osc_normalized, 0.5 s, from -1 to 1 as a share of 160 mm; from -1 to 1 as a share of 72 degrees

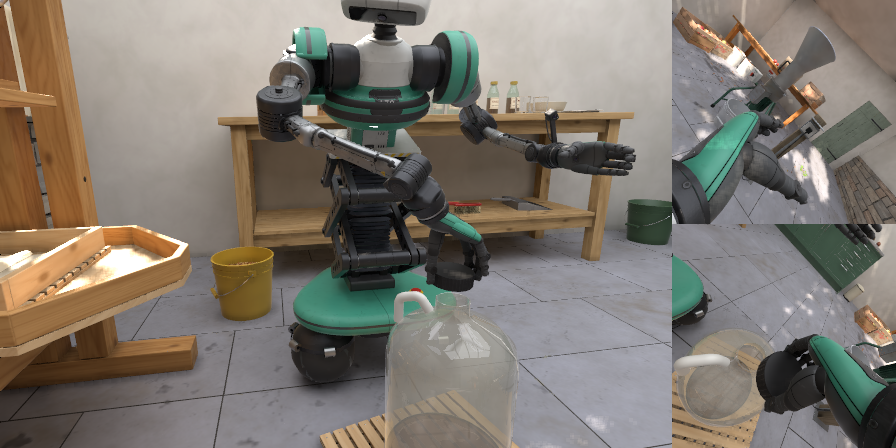R 570 14 520, -1 0 -100, -17 99 0, 73, tips 16 5 127, 22 93 126, 4 93 125, -12 89 122, -28 91 108. L 487 370 732, 79 -61 -4, -61 -79 -5, 96, tips 15 12 123, 21 -106 124, 4 -106 125, -13 -107 122, -28 -104 102. Camera 1226 -313 792, -96 15 -24, 16 99 -2

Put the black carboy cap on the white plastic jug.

[0.044, 0.200, -0.174, 0.000, -0.004, 0.105, -0.21, 0.000, 0.000, 0.000, 0.000, 0.000, 0.000, 0.000, 0.000, 0.000, 0.000, 0.000, 0.000, 0.000, 0.000, 0.000, 0.000, 0.000, 0.000, 0.000, 0.000, 0.000, -1.00, 0.000, 0.000, 0.000, 0.000, 0.000, 0.000, 0.000, 0.000, 0.000, 0.000, 0.000, 0.000, 0.000, 0.000, 0.000]
